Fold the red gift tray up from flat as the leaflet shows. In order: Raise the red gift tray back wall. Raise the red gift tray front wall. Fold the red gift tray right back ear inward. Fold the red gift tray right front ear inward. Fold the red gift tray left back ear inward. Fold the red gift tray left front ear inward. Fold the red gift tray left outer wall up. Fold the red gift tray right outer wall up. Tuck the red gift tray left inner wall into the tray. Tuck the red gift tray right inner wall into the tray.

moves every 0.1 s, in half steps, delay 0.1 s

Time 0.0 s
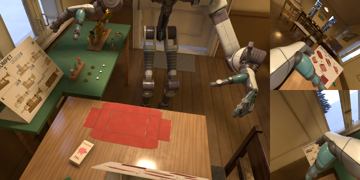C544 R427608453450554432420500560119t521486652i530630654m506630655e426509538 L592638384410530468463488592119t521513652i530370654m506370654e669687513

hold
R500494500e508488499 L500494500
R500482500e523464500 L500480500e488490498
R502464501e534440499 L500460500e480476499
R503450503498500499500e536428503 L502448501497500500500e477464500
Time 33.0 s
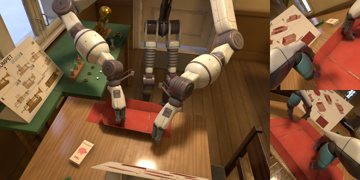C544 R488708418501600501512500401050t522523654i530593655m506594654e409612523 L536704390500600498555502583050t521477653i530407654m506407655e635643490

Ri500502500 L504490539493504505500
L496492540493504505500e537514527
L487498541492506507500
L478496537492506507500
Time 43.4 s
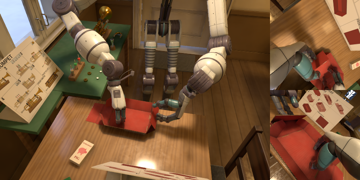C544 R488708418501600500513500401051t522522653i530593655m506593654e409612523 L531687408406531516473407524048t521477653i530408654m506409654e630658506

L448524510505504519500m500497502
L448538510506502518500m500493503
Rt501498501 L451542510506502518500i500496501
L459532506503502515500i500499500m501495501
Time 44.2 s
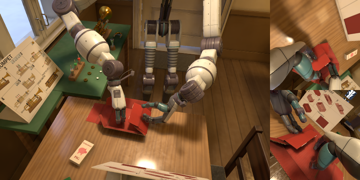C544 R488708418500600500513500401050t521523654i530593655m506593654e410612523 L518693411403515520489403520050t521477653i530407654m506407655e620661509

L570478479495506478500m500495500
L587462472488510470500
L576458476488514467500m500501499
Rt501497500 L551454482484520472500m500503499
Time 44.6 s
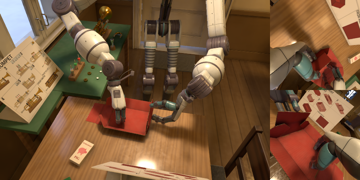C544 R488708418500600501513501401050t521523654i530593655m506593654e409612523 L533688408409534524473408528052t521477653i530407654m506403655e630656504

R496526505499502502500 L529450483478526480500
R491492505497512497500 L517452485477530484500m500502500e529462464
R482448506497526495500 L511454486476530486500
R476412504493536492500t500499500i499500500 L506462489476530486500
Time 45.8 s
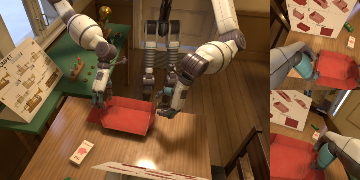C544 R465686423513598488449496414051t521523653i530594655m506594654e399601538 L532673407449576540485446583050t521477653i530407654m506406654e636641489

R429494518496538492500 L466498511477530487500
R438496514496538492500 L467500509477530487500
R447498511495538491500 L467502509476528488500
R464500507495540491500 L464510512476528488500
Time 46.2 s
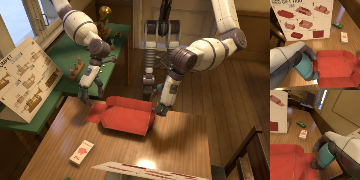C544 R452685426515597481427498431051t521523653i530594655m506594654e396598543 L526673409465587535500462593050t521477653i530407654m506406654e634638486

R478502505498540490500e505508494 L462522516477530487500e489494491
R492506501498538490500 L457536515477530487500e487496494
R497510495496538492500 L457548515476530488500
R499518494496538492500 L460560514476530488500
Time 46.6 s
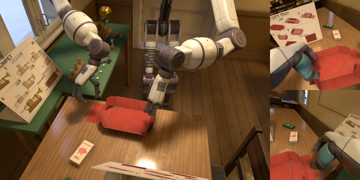C544 R449685426516595474411502454051t521523653i530594655m506594654e397601541 L518679411480595526517478596050t521477653i530407654m506406654e631637485

R499522492496540492500 L466564514474530487500
R501526493496540492500 L478568511474528487500
R501528493496540492500 L488574508476528488500
R499530494496538492500 L495584506477530487500e504512511
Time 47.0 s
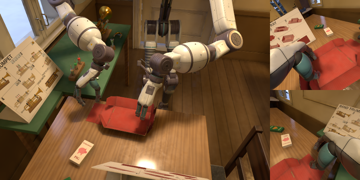C544 R449690424514593467402508481051t521523653i530594655m506594654e402610537 L514693413493599511536492593050t521477653i530407654m506406654e629640487

R501532496496538492500e526538480 L498592506477530487500e503514512
R501538498496538492500e526538480 L499584504483520492500e500516516
R502542501496540492500 L500566503
R500548503496540489500 L500536500
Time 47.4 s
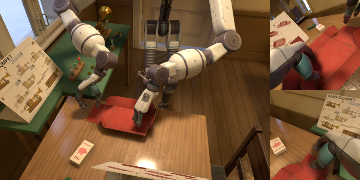C544 R449697423510591460401514508051t521523653i530594655m506594654e407618534 L513708412500600500549500587051t521478653i530408654m506406654e629642489

R500554503498538490500
R500544500499526494500 Lt501499501
R501520496498512499500 L503524503
Lt502499501
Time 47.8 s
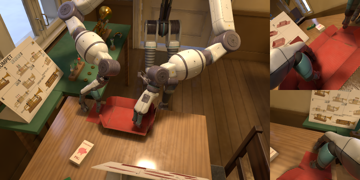C544 R449704424506590457406519527051t521523653i530594655m506594654e412625533 L513708413500600500549500587050t520478653i530407654m506406654e628642489

Lt502499501i500499501
hold
Lt503500501
R498498496 Li501500501
R498496496
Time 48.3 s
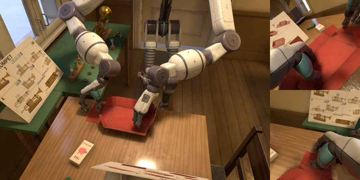C544 R449704424506590457405519526051t521523653i530594655m506594654e412625533 L513708413500600500549500587050t520477653i529407655m506406654e628642489

hold
R498500496 Lt503500500i501499500
hold
Lt504500500
R500506497
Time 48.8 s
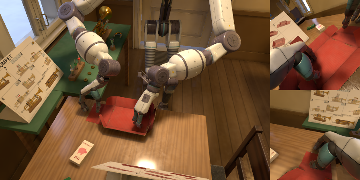C544 R449704424506590457405519526051t521523653i530594655m506594654e412625533 L514708413499600500549500587050t521477653i530407655m506406654e629643489

R501516498
R508522499 Li500499500
R517516495
R522506492
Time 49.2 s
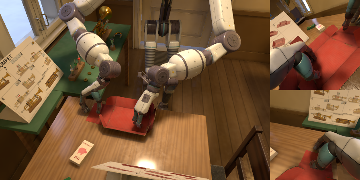C544 R451706424506590457405519526051t521523653i530594655m506593654e414627532 L514708413500600500549500587050t521477653i530407655m506406654e629643489

R525506492e510506488
R522502492
R519494492m499496501
R516488493m499492500
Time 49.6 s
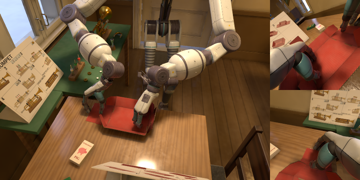C544 R454705423505590458405518526055t521523653i530594655m506602656e415627530 L513708413500600500549500587050t521477653i530407654m506406654e628642489

R513480493m499488499
R513476493m499485498 Lt505500501
R516474493m499482497
R519476492m500480496
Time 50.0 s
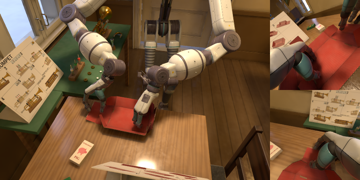C544 R455700423505590457405517526056t521523653i530594655m505604657e415626529 L514708413500600500549500587050t521477653i530407654m506406654e628642489

R523476490m500478495
R518482494501498493500m500477494
R500496503503496484500m500476494
R481510511505492478500m500479494
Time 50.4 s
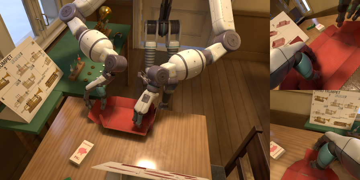C544 R457696423508591458405520525048t521523653i530594655m506588653e414625530 L514708413500600500549500587050t521477653i530407654m506406654e628642489

R468514518506492477500
R464518520506490474500m500497499e457456540
R459526513504486470500m500502501
R460534509505484465500m500505503 Lt505501500
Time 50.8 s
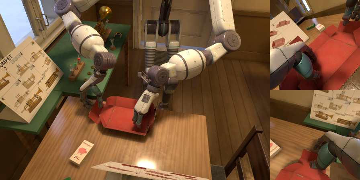C544 R452698426523590463408533520043t521523654i530594655m506579650e408619535 L514708413500600501549500587050t521477653i530407654m506406654e628642489

R472532503506482464500m500509504
R484522497505484468500m500511503
R493512497502492481500m500509502 Li499499501
R497504497
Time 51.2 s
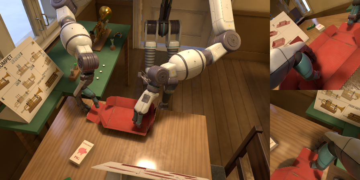C544 R448704427548582469416553512049t521523654i530594655m506591654e402613542 L514708413500600500549500587050t521478653i530407654m506406654e629642489

hold
hold
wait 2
R498506499 Lt505500501i500498500
hold
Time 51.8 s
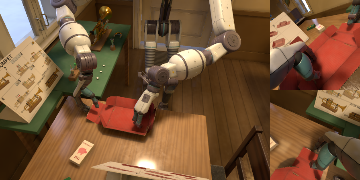C544 R448704428548582469416553512050t521523653i530594655m506593655e402612543 L513708413499600500549501587050t521478653i529407655m506406654e629642489

hold
Li500498500
hold
hold
Re495486493
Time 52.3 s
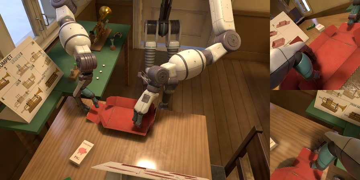C544 R448704428548582469416553512050t521523653i530594655m506593655e402613543 L513708413500600500549500587050t522477653i530407654m506406654e628642489

Re490474487
Re490466484
Re491468485
Re491468485
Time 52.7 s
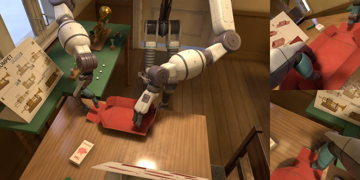C544 R448704427548582469416553511050t521523653i530594655m506593655e400607540 L514708413500600500549500587050t522477653i530407654m506406654e628642489

Re493472487
Re493472487
Lt504501500
Re497488495 Li500498501
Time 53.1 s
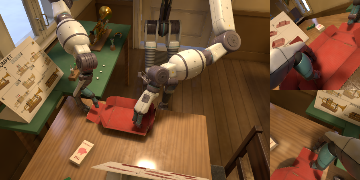C544 R448704428548582469416553511050t521523653i530594655m506593655e399602537 L513708413500600500549500587050t522477653i530407654m506406654e628642488

R498504499
hold
hold
R512502494501492486500
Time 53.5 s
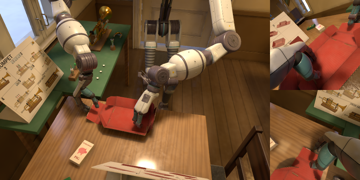C544 R448704428548582469416553512050t521523653i530594655m506593655e399601536 L514708413499600500549501587050t522477653i530407655m506406654e629643489

R526500493500486472500
R528494491496488466500
R522488492493492467500
R519480492493492467500
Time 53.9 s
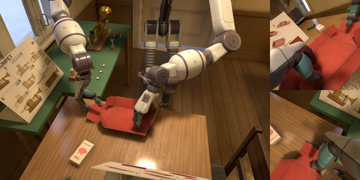C544 R454702427566570472428569504050t521523653i530594655m506593655e397600539 L514708413499600500549501587050t522478653i530407655m506406654e629643489

R521472493492492465500 Li500497500
R523466490492494465500
R528464491492494465500i500499499
R533466488493494464500 Lt503500501
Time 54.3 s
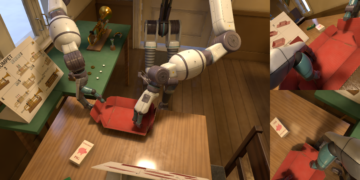C544 R460694426582551472447584497050t521523653i530594655m506593655e396597542 L514708413500600500549500587050t522477653i530407655m506406654e629643489

R534470489493494464500
R538482487492494468500
R541496487493496477500
R544514487495496481500
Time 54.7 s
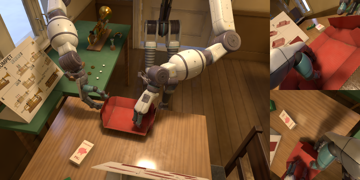C544 R468688424591531473466594491050t521523653i530593654m506592654e397600542 L514708413500600500549500587050t522477653i530407654m506406654e629643488

R546524488495496481500
R547532486496498479500m500502501
R544534487497498482500m500503501e524546486
R534532489497498488500e521536486
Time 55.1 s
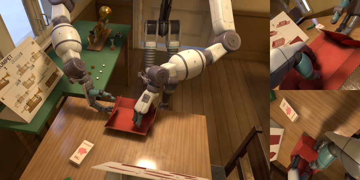C544 R478692421595517475479597487049t521523653i530593654m506592654e401610540 L514708413500600500549500587050t522477653i530407654m506406654e629643488

R525522492499498492500m500503501 Lt503501500
Rm500503501
R497502500500500500500m500504501
R461490507501498511500
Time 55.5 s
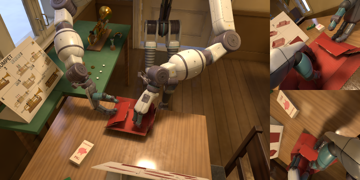C544 R480694421596515476482597486050t521523653i530593654m506592655e403612539 L513708413500600500549500587050t521477653i530407654m506406654e628642489

R425476514504494524500 Li501498501
R413462515505492532500
R428458514504490534500m500499500
R448450507493484531500m500498500
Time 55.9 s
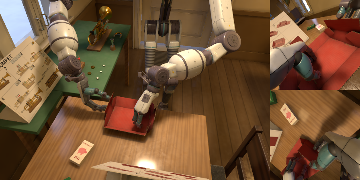C544 R465688425592534481464592487051t521523653i530593654m506596655e397600542 L514708413499600500549500587050t522477653i530407655m506406654e629643489

R464444500483480525500m500498500
R477446497477478522500m500499500
R484452495478478521500m500499500
R493466489477478520500 Lt502500501
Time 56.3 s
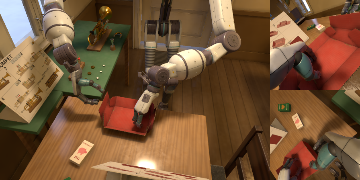C544 R459678425587547488452582468050t521523653i530593654m506594655e393591545 L514708413499600500549500587050t522477653i530407655m506406654e629643489

R504480483477478520500
R512492476477480520500 Li500498500
R515492468477480520500 Lt502501501
R522494463475480521500
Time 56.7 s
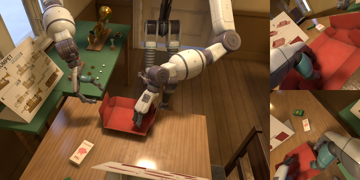C544 R461675421581558492447567448050t521523653i530593654m506593655e393591544 L514708413500600500549500587050t522477653i530407655m506406654e628642489

R527494460475480521500 Li500498500
R530496460477480520500
R531498458477478520500e511516473 Lt502501500
R531500458475478521500 Li500498500
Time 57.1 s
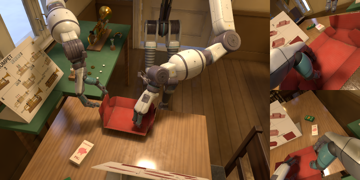C544 R466673414573568493448548429050t521523653i530593654m506593655e396595540 L513708413500600501549499587050t521477654i530407654m506406654e628642488

R533504459475480521500
R539512457477480520500
R546522452477480520500
R551532449477480520500 Li500498501
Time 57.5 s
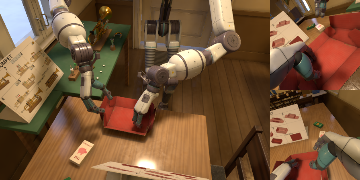C544 R474675405563577490454527415050t521523653i530593654m506593655e400601533 L513708413500600501549500587050t521477653i530406654m506406654e628643488

R553540450475480521500
R550548453475480521500
R545554459475480521500 Lt502501500
R534562471477480520500
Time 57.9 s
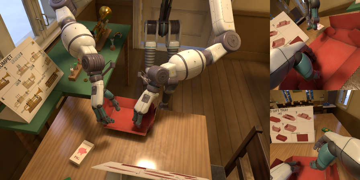C544 R484684396553584485465505406050t521523653i530593654m506593655e407612526 L513708413500600500549500587050t521477653i530407655m506406654e629643489

R522570482478482518500
R512588494482492513500e531556507
R507598508488500506500
R510568529490506502500 Lt502501501
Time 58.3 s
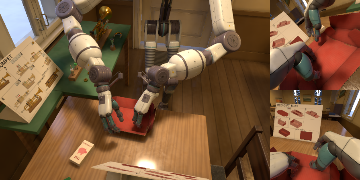C544 R488700394546586478473490404050t521523653i530593654m506593655e414622526 L513708413499600500549500587050t521478653i530407655m506406654e629643489

R512526546489508501500
R513494551485510503500
R512484548485510503500i500499501
R513458538482512503500
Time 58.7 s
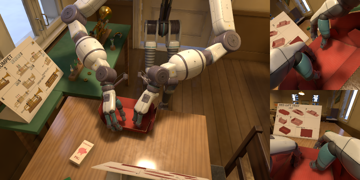C544 R490701403542584467468481407051t521523653i530594654m506593655e415632539 L513708413500600500549500587050t521477653i530407655m506406654e629643489

R511436534479512504500m500500499e498524560
R507446555482510503500e491514569
R500470580486508504500e486506581
R496490594490506502500e484502590
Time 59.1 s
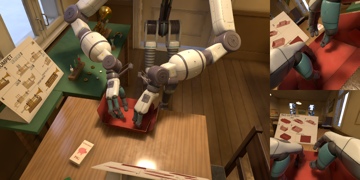C544 R491690414537581454462468413050t521523653i530593655m506593654e413635553 L513708413499600500549500587050t521477653i530407655m506406654e628643489

R494496590492506501500e485496586
R496504559e489496555 Li501497500
R498504522
hold
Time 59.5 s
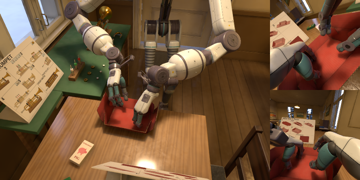C544 R490689427535579450460464416050t521523653i530593655m506593654e411635565 L514708413500600500549500587050t521477653i530406654m506406654e628643489

R498504496
Ri500501500
Rt500492501i500511499m500505500 Li500498501
Rt498470500i500529496m500520499
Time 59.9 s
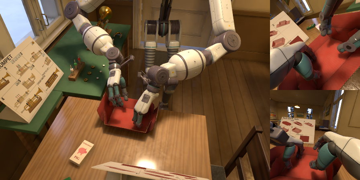C544 R490689426535579450460465416053t521522654i530595655m506594654e411635565 L514708413500600501549500587050t522477653i530407654m506406654e628642489

Rt499450490i500548487m500542492
Rt498446480i500552479m500557480
Rt499462479i499535482m500542482
Rt501479483i500520486
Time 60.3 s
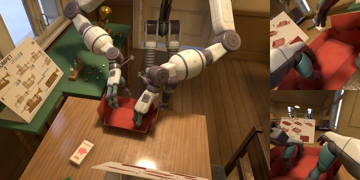C544 R490689426535579450460465416119t519463639i530652637m506650639e411634565 L513708413500600500549500587050t521477653i530407655m506406654e628643489

Rm500511493
hold
hold
R497546497
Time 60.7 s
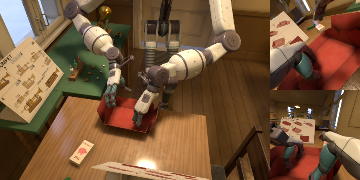C544 R490689426535579450460465416119t521456630i530659630m506660632e411634565 L513708413500600500549500587050t521477653i530407655m506406654e628643489

R497580495m500500499
R492562481
R489508460501500498500e503502471
R489482447507496498500e481470444
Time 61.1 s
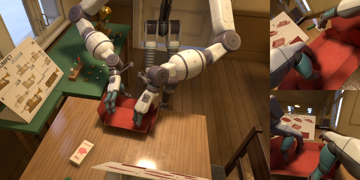C544 R489698423536579450460465415119t522455630i530659630m506660631e415640564 L514708413500600500549500587050t521477653i530407655m506406654e629643489

R493490445514492498500e478458428 L502526501t502502500i500498500
R499500453521488496500e473446422
R506514467529484493500
R508522478532482492500
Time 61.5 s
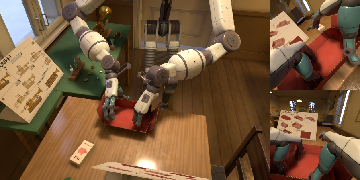C544 R490697415541583462465476409119t521455630i530660630m506660631e411633553 L513708413500600500549500587051t521478653i530407654m506406654e628642489

R508524481533480493500t500501500
R510528488535480492500
R510528490532482492500
R507522498522488495500
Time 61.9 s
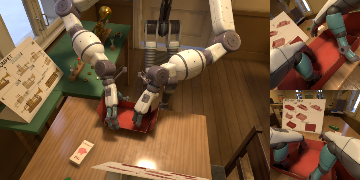C544 R493703414550586491479502402119t521455630i530660630m506660631e408618533 L513708413500600500549500587051t521478653i530407654m506406654e628643489

R503516505
R500514516499502502500
R498510519489506504500
R497508513t499502501 Lt502501501
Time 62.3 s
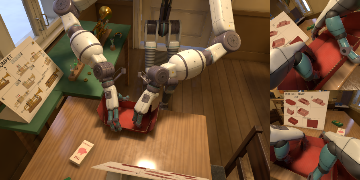C544 R494704417550587494479505402119t523455629i530660630m506660631e407617533 L513708413500600500549500587050t521478653i530407654m506406654e628643489

hold
R499510494496500499500i499500501 Lt502501501
Rt497502501
Rt497503501
